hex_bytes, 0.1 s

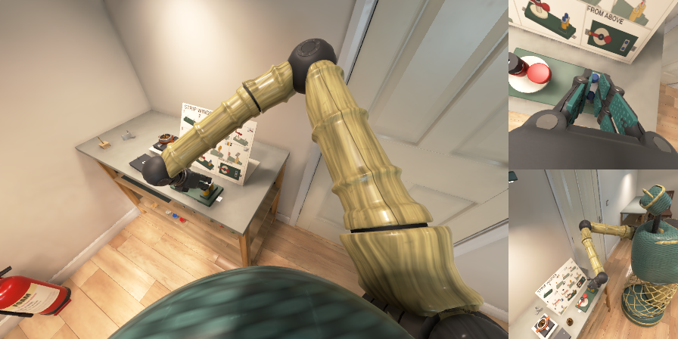R -206 533 456, 27 81 52, 89 -1 -46, 15. Base. Camera 635, 0 71 70, 100 0 0

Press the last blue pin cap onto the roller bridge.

7EF800816800800800F11800800800
